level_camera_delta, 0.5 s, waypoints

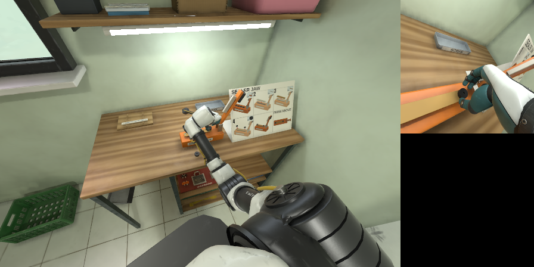R 64 558 579, 6 99 13, 42 -14 90, 30, tips 15 25 124, 24 69 126, 6 69 125, -10 41 59, -22 40 54. Base. Head -34 45. Camera 1449, 1 73 68, 100 -2 0

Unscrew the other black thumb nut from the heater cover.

R498502501500609499502t500499500i500500500m501501500r500499505l500500503 B500500500 E501500
